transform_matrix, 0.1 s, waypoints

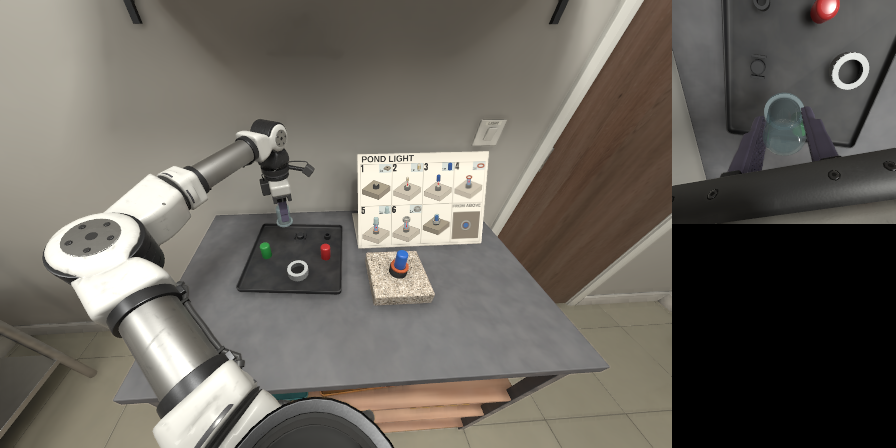R 809 22 150, 1 0 -100, -99 -13 -1, 38. Base. Head -12 40. Camera 253 -18 557, 75 -16 -64, -21 -98 0
matrix: 0.133 -0.991 0.008 0.809 -0.991 -0.133 -0.003 0.022 0.004 -0.008 -1.000 0.150; gripper: 0.038
base: 0.000 0.000 0.000
head: -0.208 0.699

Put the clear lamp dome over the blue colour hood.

matrix: 0.077 -0.997 0.004 0.755 -0.997 -0.077 -0.002 -0.060 0.002 -0.004 -1.000 0.155; gripper: 0.036
base: 0.000 0.000 0.001
head: -0.205 0.699
